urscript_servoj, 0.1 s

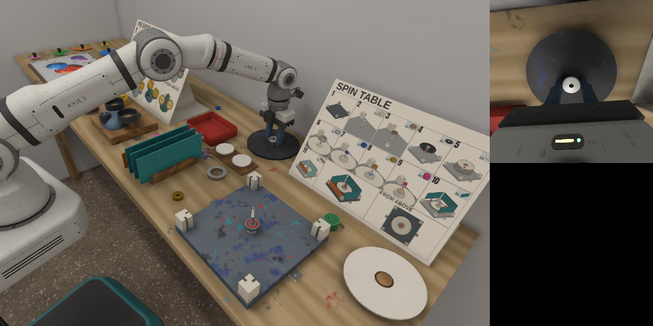R joints 25 64 48 0 68 -13, 722 -310 873, -1 1 -100, -22 -98 0, 36. Torso joints 490. Base. Camera -61 -725 1443, 66 44 -61, 58 -81 4
servoj([0.4393, 1.1149, 0.8455, 0.0024, 1.1891, -0.2195])
rq_move(173)
set_torso([0.490])
set_base([0.000, 0.000, 0.0000])

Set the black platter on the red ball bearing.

servoj([0.4397, 1.1039, 0.8465, 0.0026, 1.1992, -0.2199])
rq_move(196)
